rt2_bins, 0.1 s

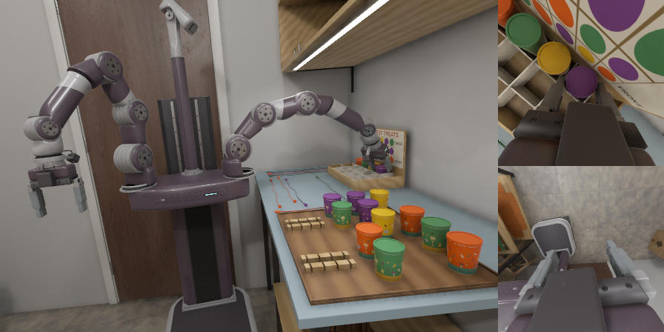R 274 -340 130, 0 0 -100, 0 -100 0, 94. L 39 816 70, -23 48 -84, 90 44 1, 60. Base. Camera 1031 80 347, -97 15 -20, 17 98 -8

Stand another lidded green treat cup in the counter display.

0 128 128 128 128 128 128 0 133 121 139 128 128 128 91 128 128 128
